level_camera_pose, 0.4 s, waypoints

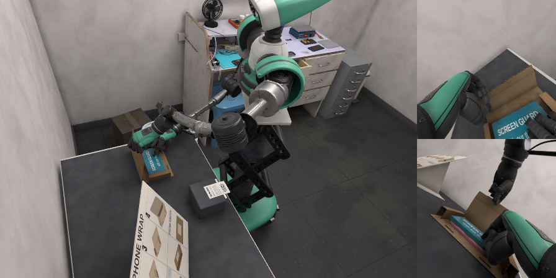R -162 967 885, -47 67 -58, -43 -75 -51, 0, tips 21 44 80, 17 48 124, 6 43 75, -10 41 66, -22 38 59. L -211 879 816, -16 99 -5, 90 16 39, 0, tips 18 -43 104, 19 -56 106, 7 -45 63, -10 -43 56, -22 -42 51. Base. Camera 995, 6 69 72, 100 -9 0
R460742471453567442457425449000t500500500i500500500m500500500r500500500l500500500 L447720454484599495590516539000t500500500i500500500m500500500r500500500l500500500 B500500500

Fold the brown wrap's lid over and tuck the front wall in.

R460744472453568443456426448000i503486494l501500500 L453718457470595490587531538000t502483489i504518487l501501500
